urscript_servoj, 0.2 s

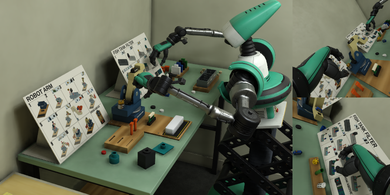R joints 113 60 -90 99 98 -50 -9, 617 -174 143, 17 8 -98, 68 71 17, 31, tips 15 24 124, 23 69 125, 6 70 125, -10 40 65, -21 39 59. L joints 127 112 -92 109 139 -57 -50, 457 410 233, 44 -37 -82, -62 53 -58, 43, tips 15 -18 124, 24 -76 125, 6 -76 125, -10 -40 66, -21 -39 60. Torso joints 145. Base. Camera -161 1858 910, 35 -84 -41, -92 -39 2
servoj([1.9787, 1.0422, -1.5644, 1.7290, 1.7035, -0.8689, -0.1493]) # right
rq_move(172) # right
set_thumb([0.015, 0.024, 0.124]) # right
set_index([0.023, 0.069, 0.125]) # right
set_middle([0.006, 0.070, 0.125]) # right
set_ring([-0.010, 0.040, 0.065]) # right
set_little([-0.021, 0.039, 0.059]) # right
servoj([2.2194, 1.9490, -1.6056, 1.8990, 2.4321, -0.9948, -0.8719]) # left
rq_move(140) # left
set_thumb([0.015, -0.018, 0.124]) # left
set_index([0.024, -0.076, 0.125]) # left
set_middle([0.006, -0.076, 0.125]) # left
set_ring([-0.010, -0.040, 0.066]) # left
set_little([-0.021, -0.039, 0.060]) # left
set_torso([0.145])
set_base([0.000, 0.000, 0.0000])

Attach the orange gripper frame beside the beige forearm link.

servoj([1.9572, 1.0762, -1.5612, 1.6571, 1.8660, -0.8901, -0.5036]) # right
set_thumb([0.015, 0.023, 0.125]) # right
set_index([0.023, 0.071, 0.125]) # right
set_middle([0.006, 0.071, 0.126]) # right
set_ring([-0.010, 0.040, 0.066]) # right
servoj([2.2186, 1.9489, -1.6061, 1.8992, 2.4310, -0.9947, -0.8720]) # left
set_index([0.024, -0.075, 0.125]) # left
set_middle([0.006, -0.075, 0.125]) # left
set_little([-0.021, -0.039, 0.059]) # left
set_base([0.000, 0.000, 0.0001])
